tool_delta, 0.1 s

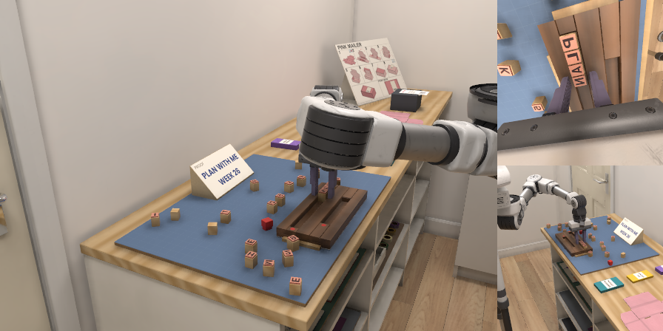R 169 451 984, 0 100 0, 87 0 -49, 31. Base. Camera 498, -1 36 93, 100 2 0

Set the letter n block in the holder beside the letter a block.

R500500497
